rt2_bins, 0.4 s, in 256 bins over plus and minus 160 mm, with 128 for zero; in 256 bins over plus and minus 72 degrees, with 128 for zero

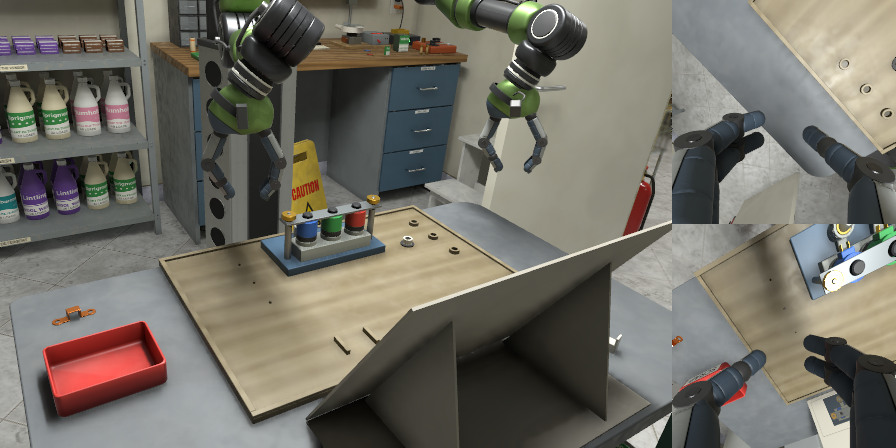R 414 -509 184, 8 1 -100, 64 76 6, 36, tips 0 -26 145, 12 27 146, -12 27 146. L 645 -56 177, 22 2 -98, -91 -34 -21, 36, tips 0 27 145, 12 -26 147, -12 -26 147. Base. Camera 980 -1036 523, -53 71 -45, 78 63 7

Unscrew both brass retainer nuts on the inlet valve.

0 132 176 129 130 132 151 195 128 120 132 128 132 130 128 132 130 88 65 133 125 134 140 232 128 126 129 128 130 128 128 130 128 128 128 128
